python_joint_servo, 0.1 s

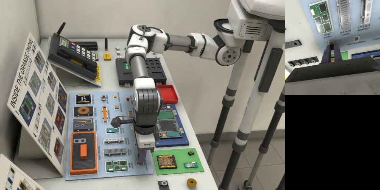R joints -12 100 -92 90 -79 88 89, 536 469 32, 0 0 -100, 22 -97 0, 11. Torso joints 580. Base. Camera 538 1168 777, 1 -81 -58, -100 -7 7
arm.servo_j([-0.214, 1.753, -1.610, 1.577, -1.384, 1.529, 1.558])
arm.gripper.move(0.011)
torso.move(0.580)
base.move(0.000, 0.000, 0.000)

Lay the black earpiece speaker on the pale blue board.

arm.servo_j([-0.225, 1.748, -1.616, 1.562, -1.392, 1.522, 1.554])
arm.gripper.move(0.008)
